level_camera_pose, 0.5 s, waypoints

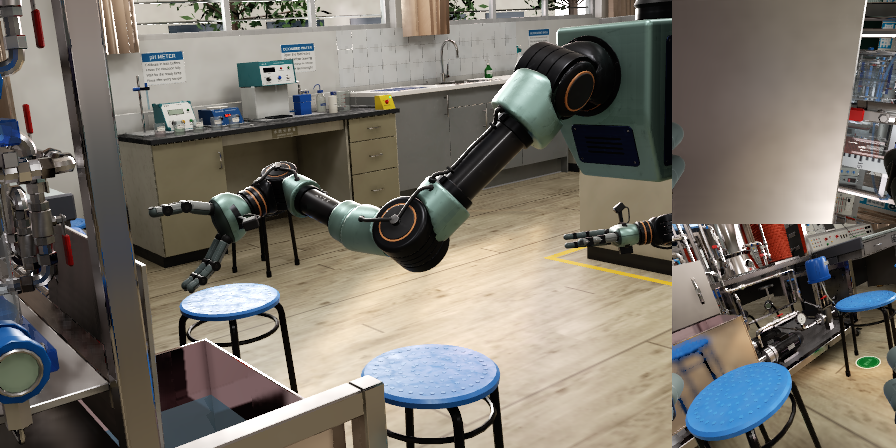R 574 494 1806, -100 7 5, 6 23 97, 126, tips 0 -75 146, 12 74 147, -12 74 147. L -296 293 1213, -76 31 -57, -25 -95 -18, 126, tips 0 75 146, 12 -72 147, -12 -73 147. Camera 1180, -2 22 98, 100 7 0
R643623701400507505506523597126t500500500i500500500m500500500 L426573553424531443475405482126t500500500i500500500m500500500

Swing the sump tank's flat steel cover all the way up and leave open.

L438579561425532442475405480126t500501500i500499500m500499500
